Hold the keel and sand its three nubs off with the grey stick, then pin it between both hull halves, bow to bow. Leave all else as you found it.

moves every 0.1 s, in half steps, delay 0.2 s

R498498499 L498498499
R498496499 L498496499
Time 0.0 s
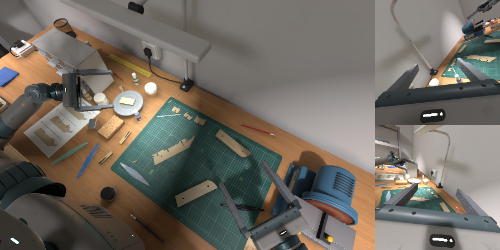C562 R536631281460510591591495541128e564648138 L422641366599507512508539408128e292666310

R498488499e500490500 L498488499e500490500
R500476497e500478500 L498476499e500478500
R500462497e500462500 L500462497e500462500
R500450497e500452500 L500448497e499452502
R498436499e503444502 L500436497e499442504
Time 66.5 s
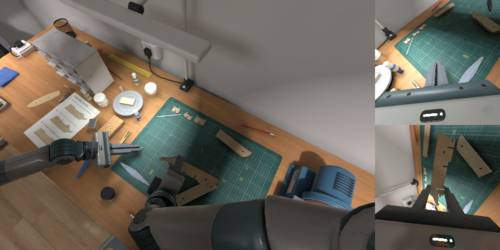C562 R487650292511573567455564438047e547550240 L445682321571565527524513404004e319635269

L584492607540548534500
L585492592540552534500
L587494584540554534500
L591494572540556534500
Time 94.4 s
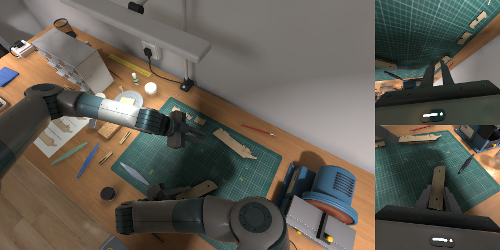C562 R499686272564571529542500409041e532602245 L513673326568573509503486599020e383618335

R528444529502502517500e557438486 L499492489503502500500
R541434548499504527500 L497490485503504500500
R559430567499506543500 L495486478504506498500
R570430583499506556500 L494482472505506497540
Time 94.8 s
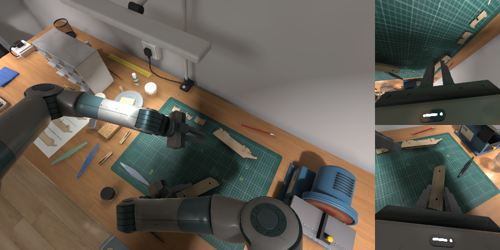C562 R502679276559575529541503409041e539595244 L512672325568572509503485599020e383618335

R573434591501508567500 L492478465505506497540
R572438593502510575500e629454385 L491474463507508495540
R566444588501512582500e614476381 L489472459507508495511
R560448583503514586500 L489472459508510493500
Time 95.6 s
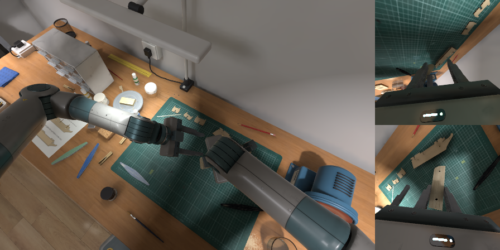C562 R520663300496597524519524405041e570583217 L510666315572569508510478597064e380618334

R494464508507520585500 L488470460508510493500
R482466491507518575500 L490472464508510493500
R476472481505514558500 L492478471507508495500
R475480477503510541500 L496486479505506497500
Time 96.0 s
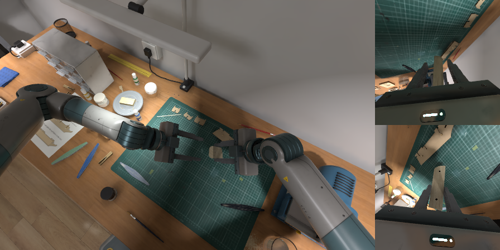C562 R522657305451582530493530405041e576597202 L508661308575565506515473595064e377617334

R481488482 L497492488
hold
hold
L500498497
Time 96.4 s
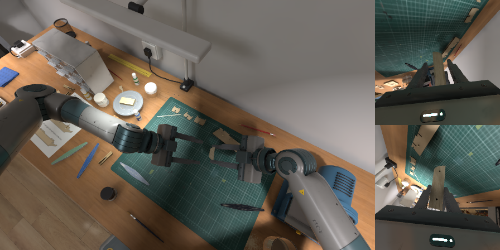C562 R519654302439572533483529406041e577603196 L507659306577564506517471594064e377617334

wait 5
L501498496
hold
hold
L500498497
hold
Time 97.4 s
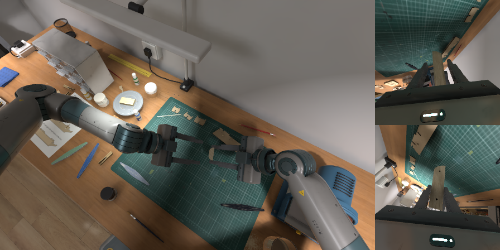C562 R518654302438571533483529406041e577603196 L507659306577564506517471594064e377617334

hold
L507500498
L518502496
L533506493501500498500
L546510493
L549512493
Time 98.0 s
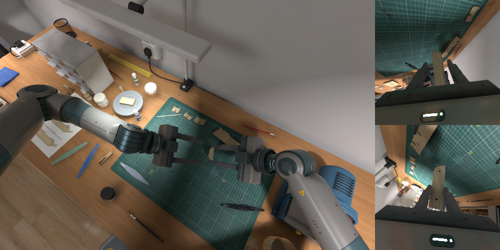C562 R518654302438571533483529406041e577603196 L509659305577564506517471594064e379619334

L548510494501498498500
L535508494
R500496497 L524504496
hold
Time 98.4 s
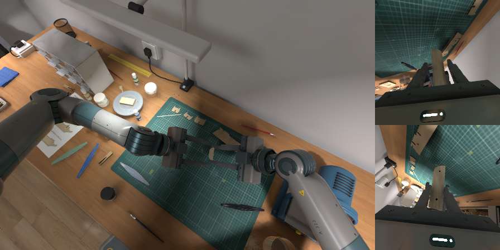C562 R518654302438571533483529406041e577603196 L516661305577563506517471594064e385622333

hold
hold
L500498497500500500460
L500498497500500500460
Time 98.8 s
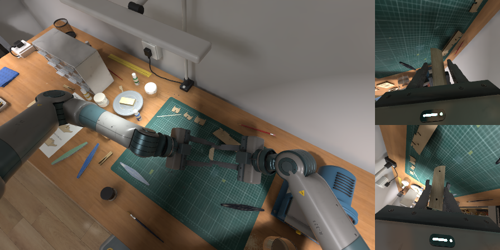C562 R518654302438571533483529406041e577603196 L518662304577563507516470594064e388623333

L500498497500500500460
L500498497500500500490
L500498497500500500490
L500498497500500500490
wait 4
R498498499502500501524
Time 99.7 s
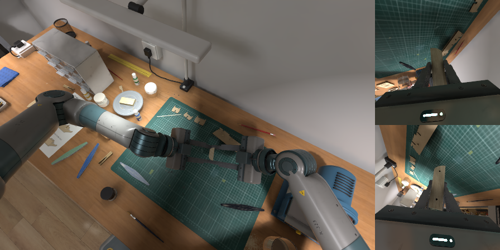C562 R519654302438571533483529406041e577603196 L518662304577563507516470594041e388623333

hold
hold
R500498497500500500500
R504496495
R511494493
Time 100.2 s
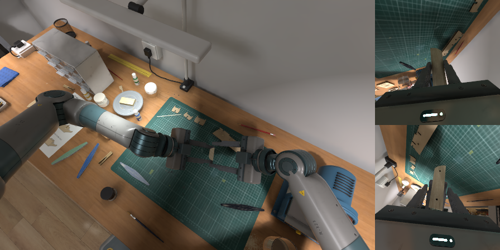C562 R518654302438571533483530406065e577604196 L518662304577563506516471594041e388623333

R522490492 L500498500
R536484487 L500498500497500500500
R542480485 L503500505492496501500
R546478483 L509502512480490502500
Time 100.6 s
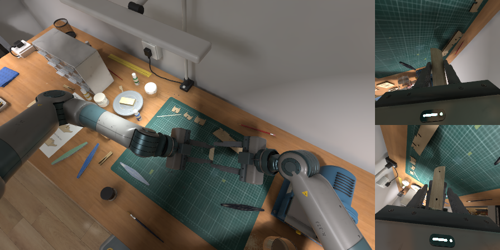C562 R521653301438571533483529406065e578603195 L519662305577563506516471594041e388623333

R538480487501502498500 L514504521465480506500
R527484491 L521506529450472509500
R514488496504504498500 L527508534436464510500
R506492499 L531510535428458514500
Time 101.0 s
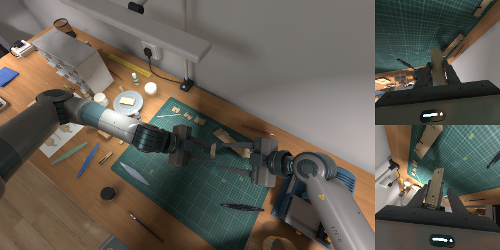C562 R528650299439571534483530406065e580601192 L520663308575566503509486599041e389623333

R502494501504504498500 L532510533424454516500
R499496502502504497500 L532510533423452521500
R498496503502504497500 L533510529423452521500
R498496503504504495500 L533510526423450523500
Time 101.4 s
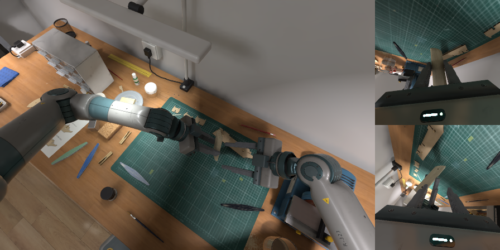C562 R529649300440571536481532407065e580601191 L526665313570571492485526595041e395622334

R498496503505504497500 L534510524426448526500
R498496503 L533508523428448527500
R496496505504504498500 L534508522428448530500
R495496503504504498500 L532510520430448531500
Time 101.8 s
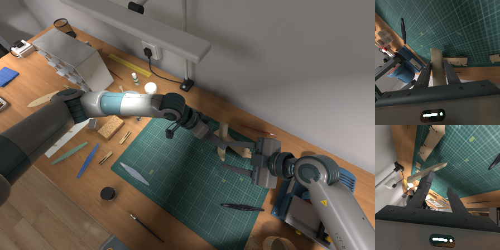C562 R528649301442572539480534408065e581600190 L531667318564574480456557569041e403623333

R493496505504504498500 L532510520432446535500
R495496503504504498500 L532510518433446536500
R496496505505504497500 L532510518433446539500
R495496503 L530512514435446540500
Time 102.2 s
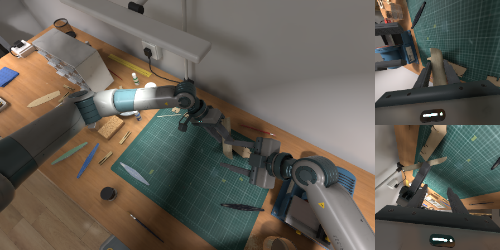C562 R528649302444571542478536409065e581600190 L536669321557576468430565528041e413624332

R495496503502504497500 L531512512438446543500
R495496506502504497500 L530512511438446546500
R495496506505504497500 L528514509440446547500
R495496506505504497500 L528514509440446550500
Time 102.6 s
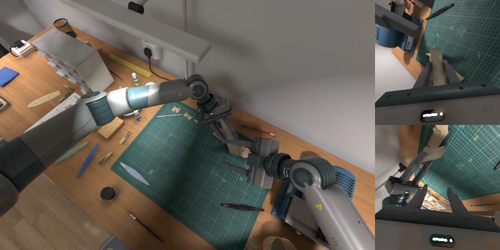C562 R527649303446572544477538410065e581600189 L541671324551575457414549484041e424623330

R496496505505504497500 L526516505442446551500
R496496505504504498500 L526516500444448552500
R496496505504504498500 L521520496449450552500
R496496505504504498500 L518520494454456548500
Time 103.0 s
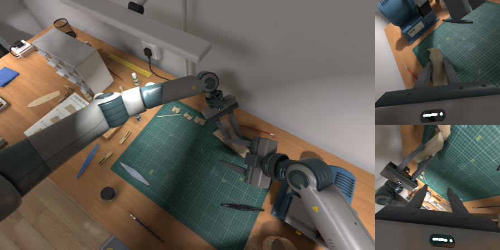C562 R527648304448571547476541412065e581600189 L546674325544572447416513448041e437620327

R495496503 L513518493462464542500
R495496503 L511514493471472531500
R496496502501502498500 L505508494481482521500
L501504496491490511500
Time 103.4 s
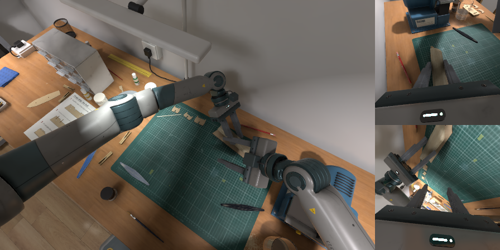C562 R526648305449571549475542413065e581600189 L548677325540569440428483433041e446618324

hold
hold
hold
hold
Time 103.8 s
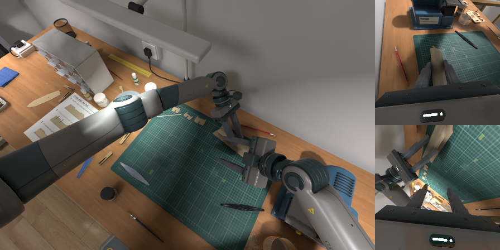C562 R526648305450571550474543413065e581599189 L549678324539568438434474430041e450617322

hold
L496496499
hold
L494496498
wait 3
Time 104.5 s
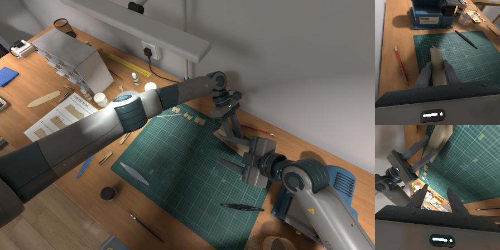C562 R526648305450571550474542413065e581599189 L549678324539568438434474430041e450617322

hold
L497500498
L498502496
L497506495
L497510495500498500500
L495510496
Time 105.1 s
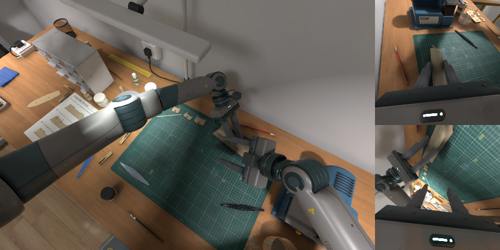C562 R526648305450571550474542413065e581599189 L549679324539568438434474430041e450617322

L495508496
L495506496
L495506496
L497506495
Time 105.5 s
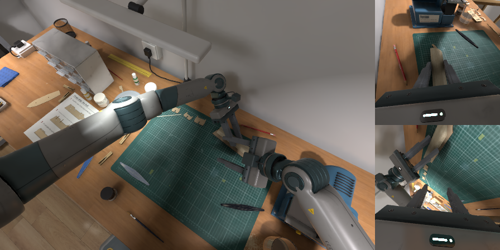C562 R526648305450571550474542413065e581599189 L548681324539568439435474429041e449619322

hold
L498502496
L498500496
hold
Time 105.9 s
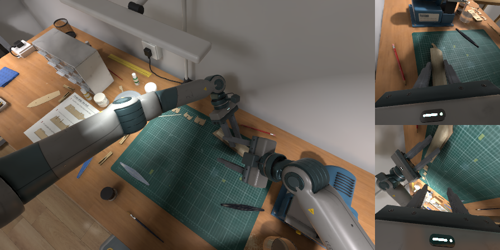C562 R526648305450571550474542413065e581599189 L548682324539568439434474429041e449619322

L499498494
hold
L499498494
R498500499
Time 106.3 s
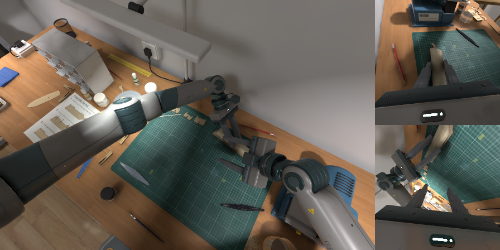C562 R526648305450571550474542413065e581599189 L548682323539568439435474429041e449619322

L497496495
L495496496501500498500
L494498495505500497500
L494498495508500493500
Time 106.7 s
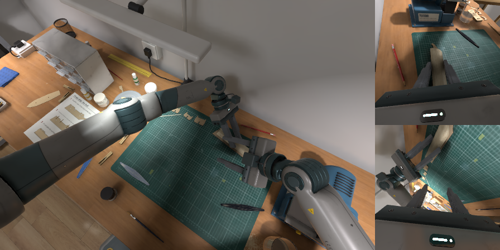C562 R526648305450571550474542413065e581600189 L548682323539568439435474429041e449619321

L495498493511500489500
L495500493514500486500
L497500495518500484500
L497500498519500482500e459528503
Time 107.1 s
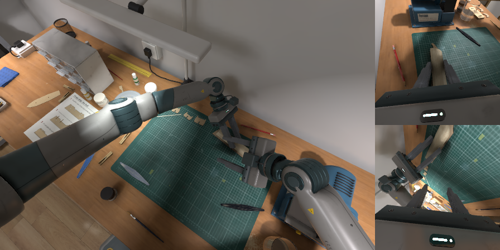C562 R526648305450571550474542413065e581600189 L548682323542570442434480428041e445621323

L497502498518500484500
R498498499 L497502498517500485500
L500502497511500489500
L500500497508500493500
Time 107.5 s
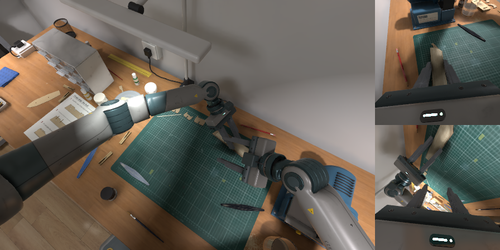C562 R526648305450571550474542413065e581600189 L548682322548571449432493427041e437625324

L500500497504500495500
hold
hold
hold
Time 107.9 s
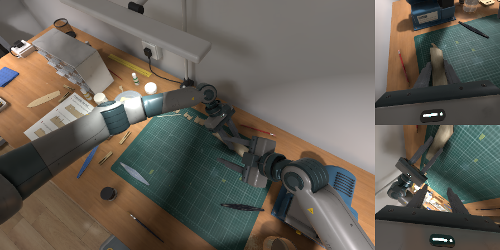C562 R526648305450571550474542413065e581600189 L548683322551571452432499427041e433628324

hold
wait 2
L501498498
hold
hold
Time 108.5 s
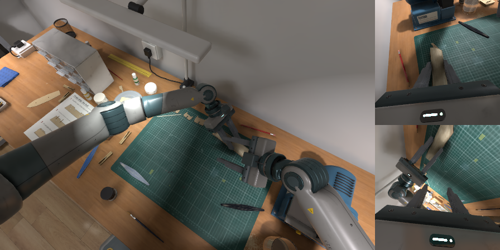C562 R526648305450571550474542413065e581600189 L548683322552571452432500427041e433628324

hold
hold
L498498499503500502500
L498498499505500504523
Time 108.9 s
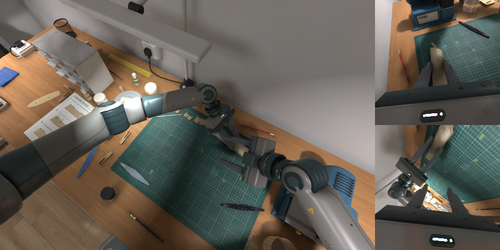C562 R526648305450571550474542413065e581600189 L548683322552571452432500427041e433628324

hold
hold
hold
L498498499
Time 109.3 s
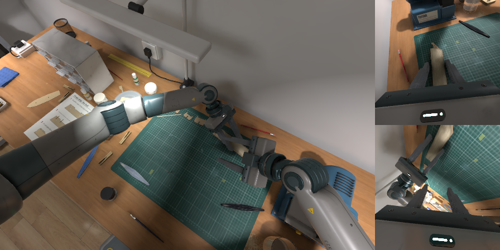C562 R526648305450571550474542413065e581600189 L548683322550573453432500427064e434627325

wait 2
L498492499
L498486499
L498472499
L500456497
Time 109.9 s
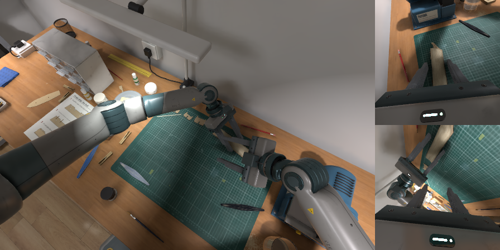C562 R526648305450571550474542413065e581600189 L548683322550573453432500427064e434627325

L498434496
L497414498
L497402498
L497400498
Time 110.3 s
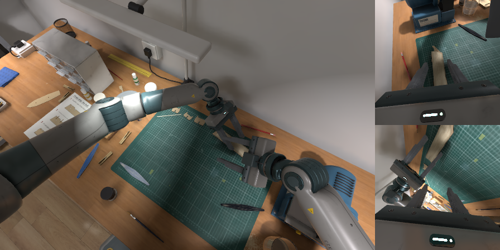C562 R526648305450571550474542413065e581600189 L548674322550573454432500426064e432624327

L498414496
L498434496
L497460498
hold
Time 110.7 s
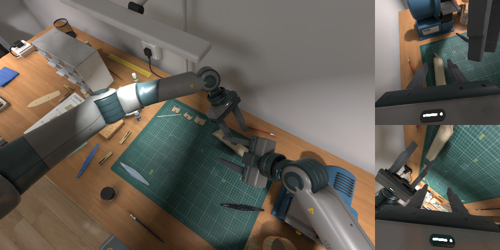C562 R526648305450571550474542413065e581600189 L548662322550573454432500426064e431619330

hold
hold
hold
hold
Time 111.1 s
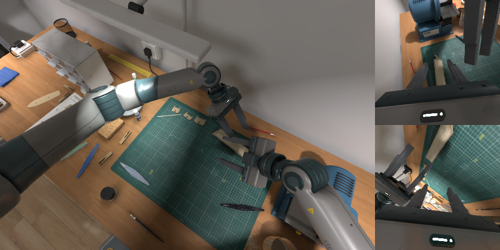C562 R526648305450571550474542413065e581600189 L547658322550573453432500426064e431617331

hold
hold
hold
hold
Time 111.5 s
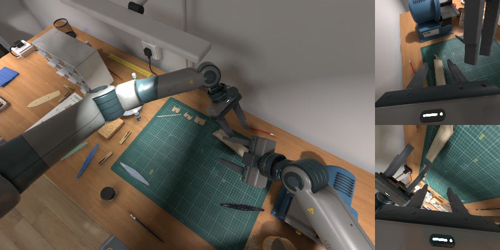C562 R526648305450571550474542413065e581600189 L547658322550573453432500427064e431617331

hold
hold
hold
hold
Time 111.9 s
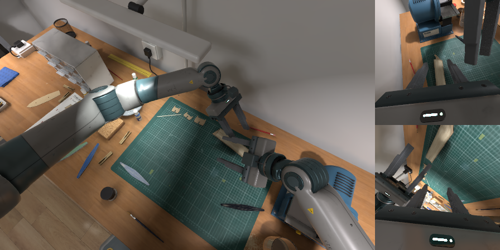C562 R526648305450571550474542413065e581600189 L547658322550573453432500427064e431617331

done
